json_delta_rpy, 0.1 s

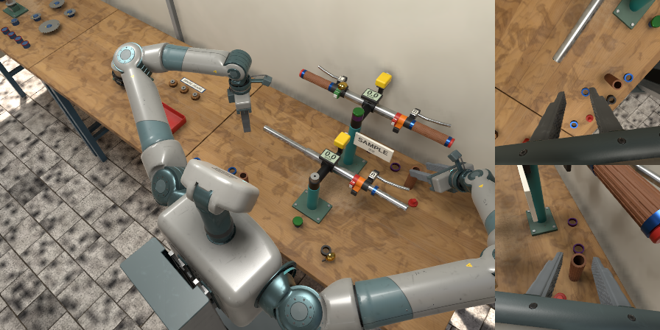R 751 -167 140, 26 68 -69, 93 -36 0, 53. L 429 345 258, 0 0 -100, -61 -79 0, 44. Base. Camera -108 -372 1279, 33 47 -82, 73 -68 -9

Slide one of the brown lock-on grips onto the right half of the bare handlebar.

{"right": {"position": {"x": -0.2, "y": 0.0, "z": -0.4}}}
